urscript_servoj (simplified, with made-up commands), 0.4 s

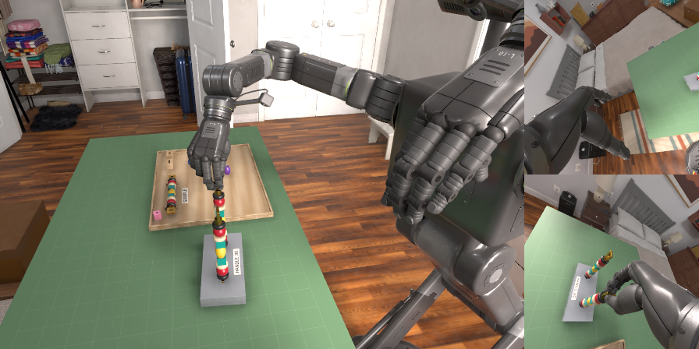R joints 109 66 -100 108 104 -57 -9, 455 -239 209, 0 -1 -100, 65 76 -1, 0, tips 14 38 124, 22 51 124, 7 55 125, -10 40 61, -21 39 55. L joints 131 54 -76 113 98 -104 60, 362 218 439, 0 0 -100, -100 0 0, 96, tips 15 12 123, 21 -106 124, 4 -106 125, -13 -107 122, -28 -104 102. Torso joints 319. Base. Camera 665 437 643, -37 -78 -51, -91 43 0
right: servoj([1.9086, 1.1523, -1.7509, 1.8930, 1.8183, -0.9992, -0.1604])
right: rq_move(255)
right: set_thumb([0.014, 0.038, 0.124])
right: set_index([0.022, 0.051, 0.124])
right: set_middle([0.007, 0.055, 0.125])
right: set_ring([-0.010, 0.040, 0.061])
right: set_little([-0.021, 0.039, 0.055])
left: servoj([2.2864, 0.9423, -1.3310, 1.9719, 1.7103, -1.8179, 1.0505])
left: rq_move(0)
left: set_thumb([0.015, 0.012, 0.123])
left: set_index([0.021, -0.106, 0.124])
left: set_middle([0.004, -0.106, 0.125])
left: set_ring([-0.013, -0.107, 0.122])
left: set_little([-0.028, -0.104, 0.102])
set_torso([0.319])
set_base([0.000, 0.000, 0.0000])

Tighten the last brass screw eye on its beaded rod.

right: servoj([1.9941, 1.1263, -1.8204, 2.0933, 1.3139, -1.1161, 0.8320])
right: set_thumb([0.021, 0.077, 0.101])
right: set_index([0.019, 0.034, 0.115])
right: set_middle([0.004, 0.033, 0.111])
right: set_ring([-0.009, 0.041, 0.057])
right: set_little([-0.021, 0.040, 0.052])
left: servoj([2.2851, 0.9432, -1.3317, 1.9743, 1.7092, -1.8164, 1.0515])
